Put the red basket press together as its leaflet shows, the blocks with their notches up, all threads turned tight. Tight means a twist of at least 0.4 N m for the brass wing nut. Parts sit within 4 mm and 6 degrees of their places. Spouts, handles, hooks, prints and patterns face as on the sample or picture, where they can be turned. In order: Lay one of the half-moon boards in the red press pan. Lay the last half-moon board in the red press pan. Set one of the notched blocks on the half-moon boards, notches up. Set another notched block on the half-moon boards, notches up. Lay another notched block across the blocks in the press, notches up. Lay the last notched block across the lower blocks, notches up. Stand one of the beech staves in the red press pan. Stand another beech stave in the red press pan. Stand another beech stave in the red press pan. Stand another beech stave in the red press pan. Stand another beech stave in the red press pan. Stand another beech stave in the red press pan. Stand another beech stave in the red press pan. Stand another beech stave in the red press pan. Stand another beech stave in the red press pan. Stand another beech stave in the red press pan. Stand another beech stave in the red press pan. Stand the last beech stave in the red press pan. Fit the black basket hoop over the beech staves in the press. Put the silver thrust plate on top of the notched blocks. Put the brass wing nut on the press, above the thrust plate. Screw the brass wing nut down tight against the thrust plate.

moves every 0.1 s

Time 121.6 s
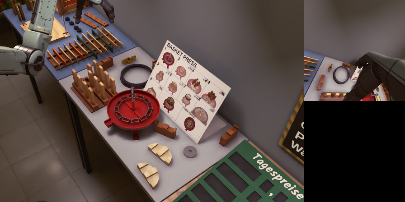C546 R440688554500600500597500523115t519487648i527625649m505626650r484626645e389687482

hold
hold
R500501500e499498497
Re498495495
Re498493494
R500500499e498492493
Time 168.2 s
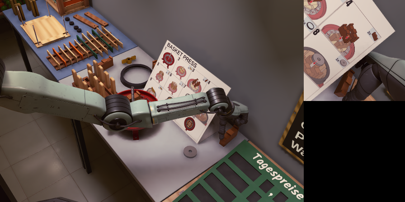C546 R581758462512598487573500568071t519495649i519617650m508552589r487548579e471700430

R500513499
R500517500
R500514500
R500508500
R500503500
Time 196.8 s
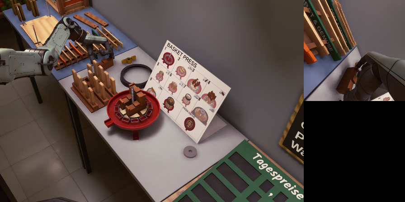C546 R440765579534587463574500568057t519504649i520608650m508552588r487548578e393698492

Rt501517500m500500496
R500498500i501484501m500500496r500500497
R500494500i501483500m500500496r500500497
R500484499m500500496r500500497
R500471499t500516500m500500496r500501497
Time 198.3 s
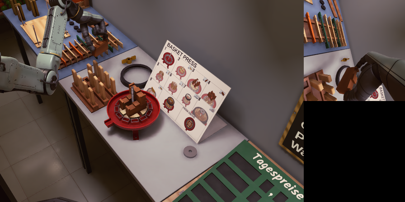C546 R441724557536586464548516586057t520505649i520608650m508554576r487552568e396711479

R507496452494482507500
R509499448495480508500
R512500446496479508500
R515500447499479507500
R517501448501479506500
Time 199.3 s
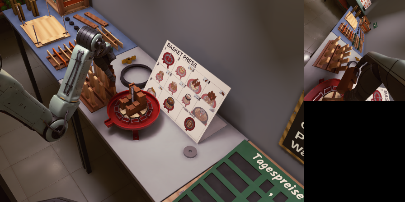C546 R459723507539592499473513595057t520505649i520608650m508554576r487552568e409728441

R524500464507484499500
R525501465507484498500
R527501465508484497500
R527502465508484497500
R521507472506487497500
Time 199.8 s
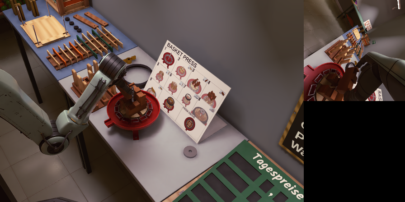C546 R473724488540588526445500583057t520505649i520608650m508554576r487552568e414730427

R514514482504492497500
R507517492
R502514498499499500500
R500508500499500500500
R500503500
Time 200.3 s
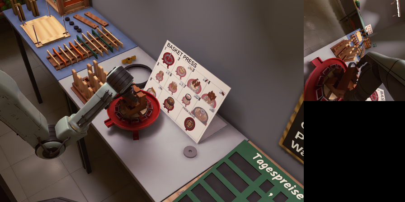C546 R476730485540587530440500580057t520505649i520608650m508554576r487552568e411731424

hold
hold
hold
R497501499502500496500
R495503496505501492500
R495506496505501493500
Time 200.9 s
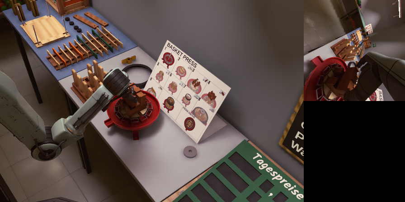C546 R475731485545583532441500581057t520505649i520608650m508554576r487552568e406732422

R496508497503500495500
R499508499
R500506500
hold
R498501499
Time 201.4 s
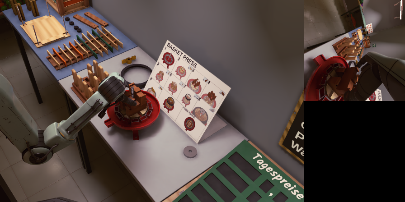C546 R475734484549580535441501581057t520505649i520608650m508554576r487552568e401733420

hold
R499500499500500501500
R502501501497500504500
R504502503495500507500
R504502504495500507500
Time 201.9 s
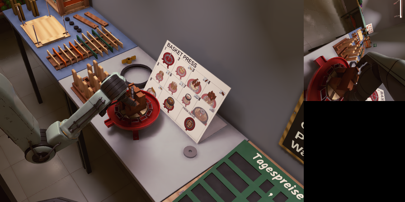C546 R475735484544584532441501581057t520505649i519608650m508554576r487552568e404733421

R504502503496500506500
R503501501
R501501500499500501500
hold
hold
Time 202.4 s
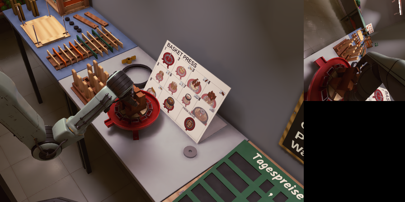C546 R476736485539588528441501581057t520505649i519608650m508554576r487552568e408732423

hold
R501500501
hold
R501500501
R500500500
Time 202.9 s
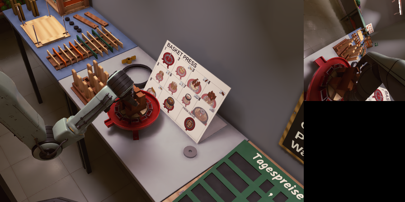C546 R476736485539587528441501581057t520505649i519608650m508554576r487552568e409732423

R499500499
hold
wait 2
Rt500508500i500492500
Rt500499500i500499500
Ri500501500
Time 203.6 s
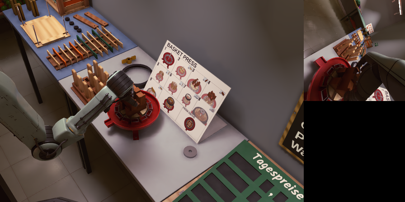C546 R476736485539588528441501581059t520504649i519609650m508554576r487552568e408732423

hold
Rt500500501i500501500
Rt500499500i500501500
Rt500496500i500505500m500500501r500500501
Rt500493499i500507500m500499506r500498505
Rt500494500m500498509r500499506
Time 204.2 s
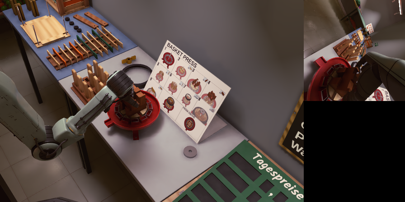C546 R476736485539587528441501581067t520499649i519615650m508553578r487551569e408732423

Rm500498509r500499506
Rm500500507r500499506
Rr500498505
Rm500501503r500498504
hold
R501497501
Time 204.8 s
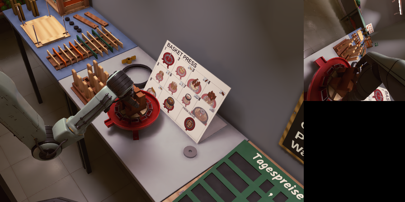C546 R476736485539587528441501581071t519495649i519617650m508553589r487548579e408732423

R502492502
R507487506499500501500
R513484512499500502500
R517490515499499503500
R518503516499499503500
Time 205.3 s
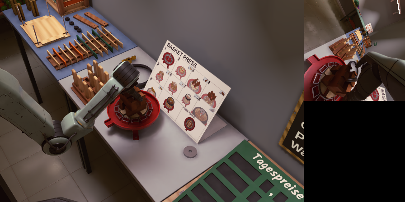C546 R481730490537589527441500580071t520495649i519617650m508553590r487548579e418729427

R515510513499500502500
R508511507
R502509502
R501505501
hold
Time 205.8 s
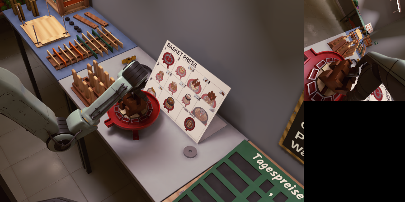C546 R485735493535590526441500580071t520495649i519617650m508553590r487548579e420727429

hold
hold
hold
R501500497
R503500495
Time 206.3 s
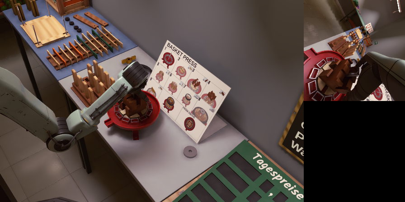C546 R486735493535590526441500580071t520495649i519617650m508553590r487548579e420728429

R503500495
R503500497
R502500498
hold
hold
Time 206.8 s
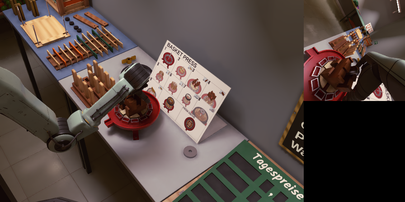C546 R487735491535590526441500580071t520495649i519617650m508553590r487548579e421727428

R499499501
R498496502
R498492503
R499487502
R499484501
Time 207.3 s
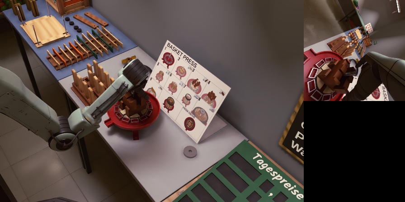C546 R486731492536590526441500580071t520495649i519617650m508553590r487548579e422727429

R500489501
R500497500
hold
hold
R498495503t500501500i500497501
R495489508499500501500t500504500i500494501
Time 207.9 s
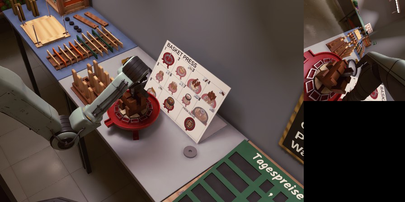C546 R485728493535590526441500580070t520495649i519617650m508553590r487548579e424726430

R487481519498500502500t500507500i500491500
R480475530498499503500t500510500i500490500
R473481538498499504500t500510500i500491500
R469491542498499505500t500510500i500491500
R466497543497499505500t500510500i500490500
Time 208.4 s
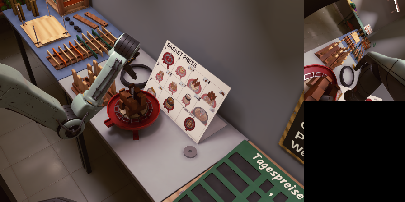C546 R473719509529593523440500580049t520509649i519602650m508553590r487548579e426723441

R465498542497499504500t500509500i500491500
R463499540498499504500t500509500i500490500
R462500539498499505500t500509500i501490500
R460504537498499505500t500509500i500493500
R459511535498498505500t500510500i501493500
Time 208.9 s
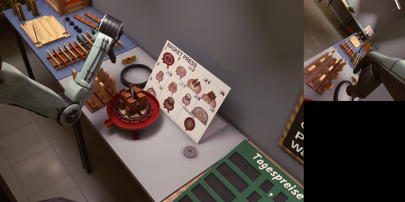C546 R452720531521596517439500579027t520523649i520586650m508553590r487548579e420720453

R457524533498498505500t500501499i500495499
R457536532498499504500t500506498i501489498m500500497r500501498
R460541528498499504500t500502500i500499500m499500500r500500501
R466539522498499504500t500502500i500499500r500500501
R478528514t501507499i501495499m500500499r500500498
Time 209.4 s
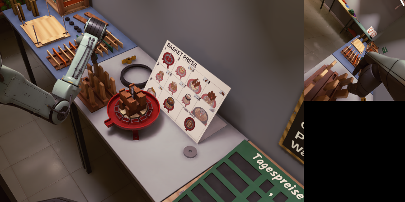C546 R430737548513598511437500577017t520530648i520580650m508553589r487548580e409723456

R490515506t500501500i500502500m500500501r499500500
R497506501m500500501r500500501
R499502500t499497501i499505501
hold
hold
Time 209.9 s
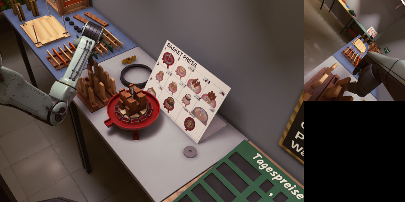C546 R427741549513598512437499577017t520531649i521581650m508553590r487548580e407724455

hold
hold
R501501499
R501504498500500501500
R501510499
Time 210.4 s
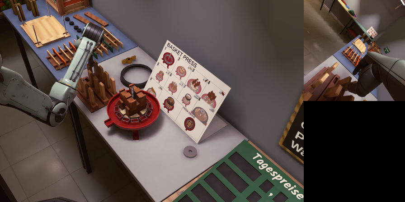C546 R427743549512599512437498577018t519530649i520582650m508553590r487548580e407724454

R501514500
R500513500
R500508500
hold
R500501499
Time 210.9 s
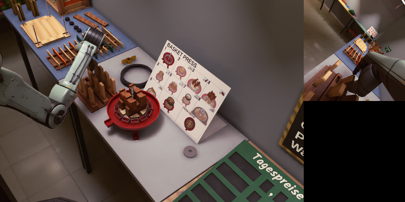C546 R427747549512599512437498577018t519530649i520582650m508553590r487548580e406725453

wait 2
Rt500503500i500498500
Rt500506500i500495500
Rt500506500i500495500
Rt500505500i500495500
Rt500500499i500498500
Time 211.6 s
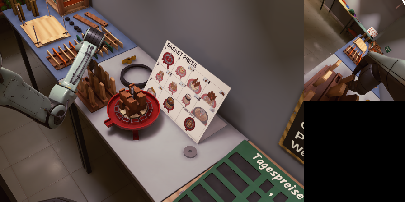C546 R427748549512599512437498577011t520536649i520578650m508553590r487548580e406725452

Rt500504498i501494498m500500499r500500499
Rt501509497i502490497m500500496r500500496
Rt501513497i502488496
R500499500m500500496r500500496
R500496500m500500496r500500497
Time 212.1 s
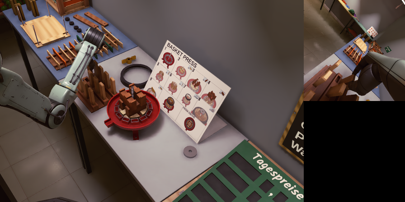C546 R427747549512599512437498577009t519536648i521575650m508553586r487549576e406725453

R500490500m500500496r500500497
R500477500m500500496r500500497
R500464500m500500496r500501497
R501455499
R502452498500500499500m500500497r500501497
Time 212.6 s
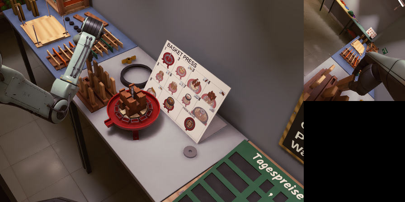C546 R427733549512598513437498577009t519536648i521576650m508553579r487549571e409722458

R508451492503503498500
R516451483506508496500i501489497m500501497r500501498
R528451472509513494500
R537452463512517493500t502512497r500502499
R542459458513519494500
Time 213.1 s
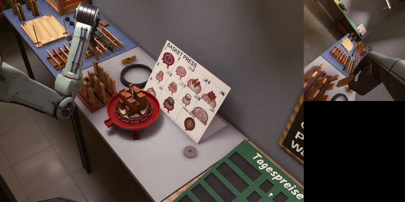C546 R439705538524594523451491587009t520536648i521576650m508554576r487551568e415720457

R543467456513519495500
R544480457511519497500
R545492458508520500500
R545499458505520503500
R546501458503519505500
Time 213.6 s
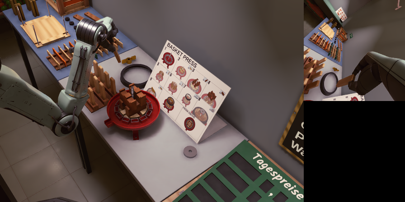C546 R463695515536589529485475596009t520536648i521576650m508554576r487552568e420725442

R547501459500519507500
R547501460497520509500
R547502461493520510500
R547507462490520511500
R545519464489519511500
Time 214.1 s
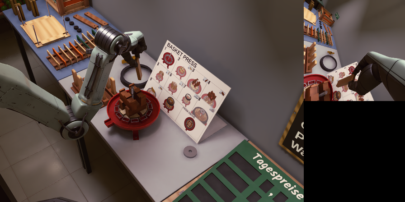C546 R488697492527596511524483596009t520536648i521576650m508554576r487552568e432721437

R540531468489517510500
R528541477491512507500
R515547487494507504500
R506547494
R501542498
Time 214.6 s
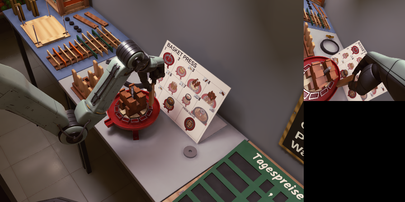C546 R501718481515599494542499591009t520536648i521576650m508554576r487552568e429723432

R500529500
R500515500
R500506500
R500503500
R500501500
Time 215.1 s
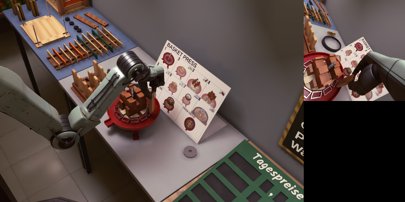C546 R501727481516599494542499591009t520536648i521576650m508554576r487552568e423726430

hold
hold
hold
R498500501
R495501501
R493502502501500500500
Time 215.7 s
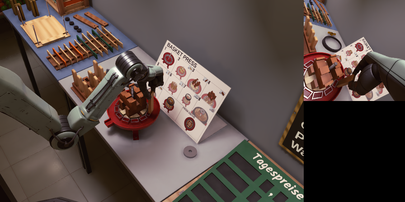C546 R500727481516599494542499591009t520536648i521576650m508554576r487552568e423726430

R493503502
R495503502
R497504501
R499506501
R500508500
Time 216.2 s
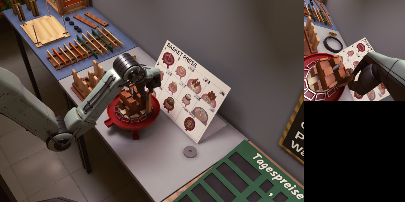C546 R498730482516599495542498591009t520536648i521576650m508554576r487552568e420728429

R500509500
R500510500
R500509500
R500506500
R500503500
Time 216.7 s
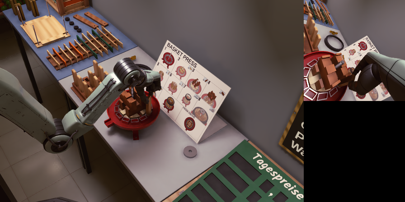C546 R498734482516599495542498591009t520536648i521576650m508554576r487552568e417729428

hold
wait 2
Rt500506499i501494499
R500500500500501500500t499500500i500499500
Rt500499500i500501500
R500499500
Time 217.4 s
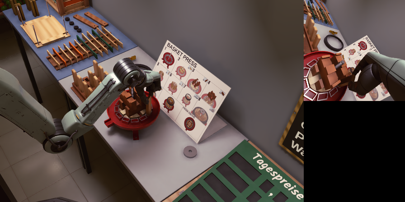C546 R498734482516599495543498590012t519535649i521577650m508554576r487552568e417729428

R500496500t501500500i500501500
R499490500t501499500i500501500
R497478503t500498500i499502500
R494469507501501500500i500501500m500499502r500499502
R486472517501504501500i500501500m500500503r500498506
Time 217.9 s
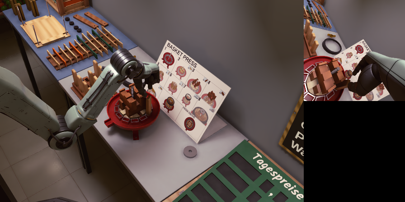C546 R496724484516599495545497589015t520533649i520579650m508553577r487551569e421727431

R476480527501507502500t500499500i500501500m500497506r500497508
R469489536501509503500m500499508r500498508
R465497541502511503500m500500505r500499505
R463500543502511503500m500500503r500500503
R462500542502511502500m500500503
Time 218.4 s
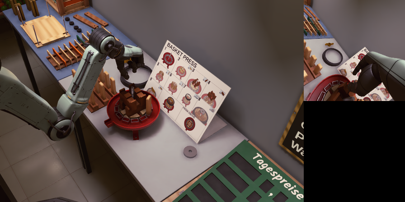C546 R477720506510599496561497579015t520532648i520581650m508552585r487549579e415727440

R463500542503511502500r500500501
R463501542503511503500m500500503
R463503542503511503500m500500503
R463509543503511502500m500501502
R463522542503511502500m500501502
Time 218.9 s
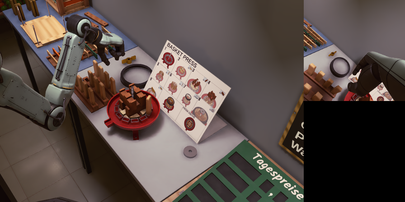C546 R456723529505600499577497564015t520532648i520581650m508552589r487549579e406726451

R464534541503510502500
R467540537503509501500
R472539531503508501500
R483527519502505501500
R492514509501503501500
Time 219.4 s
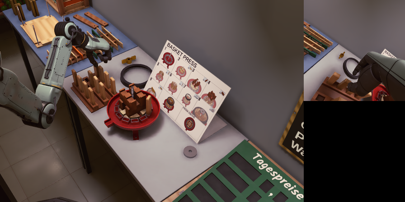C546 R442741545503600502585496552015t520532648i520581650m508552590r487549579e396727453

R498506503
R500501500501500500500
R500500499
hold
hold
hold
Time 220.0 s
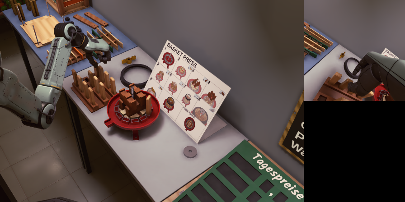C546 R442742546503600502586496551015t520532648i520581650m508552590r487549579e396727452

hold
R500500498
R500501498
R500504498500501500500
R500509499
R500513500
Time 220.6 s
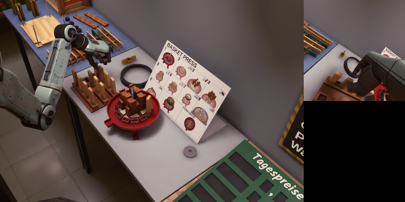C546 R442744545503600502586496551015t520532648i520581650m508552590r487549579e396727451

R500512500
R500508499
R500504499
R500501500
hold
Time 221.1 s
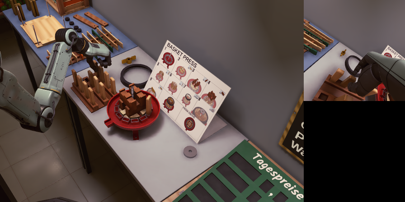C546 R442748545503600502586496551015t520532648i520581650m508552590r487549579e395728449

hold
Rt500501500i500498500
Rt499504500i500495500
Rt500504500
Rt500504500i501494500
Rt500504500i501495500
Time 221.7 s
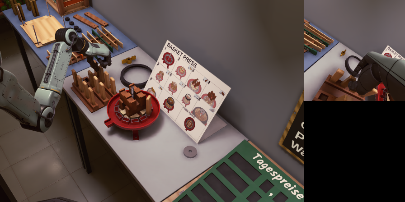C546 R442748545503600502586496551007t520537648i521574650m508552590r487549579e395728450

Ri501495500
Rt500504500i501495500
Rt500504500i500495500
Rt500504500i500495500
Rt500501499i500497499
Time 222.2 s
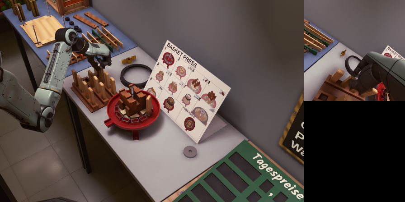C546 R442747545503600502586496551001t520541649i521569651m508552590r487549579e395728450

Rt500506498i501493497m500500498r500500498
Rt501511496i502489495m500499496r500500496
Rt501513496i502488496
R500496500i502489496m500500496r500500497
R500490500m500500496r500500497
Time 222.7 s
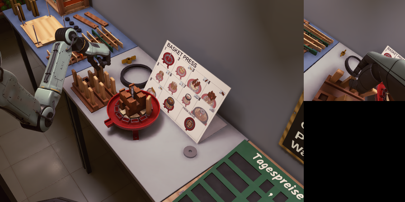C546 R442746545503600502586496551000t519541648i522567650m508552585r487549575e395728450

R500477500m500500496r500500497
R500464500m500500496r500501497
R500456500m500500496r500501497
R501452500
R501455499m500500497r500501497
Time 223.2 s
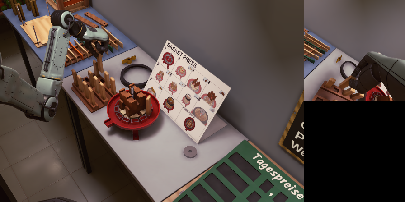C546 R442725545503600503586496551000t519541648i522567650m508552579r487550570e398724459

R502462498
R509476493m500501498r500501498
R519488486
R532496476m500502499r500501499
R543499469
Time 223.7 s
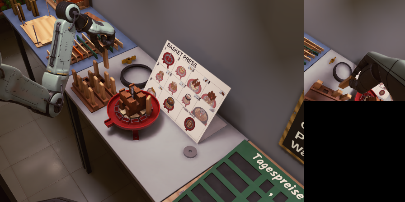C546 R452716537503600502586496551000t519541648i522567650m508554576r487551567e403721462

R548500465
R549500463
R549501463
R549501463500499500500
R549502463
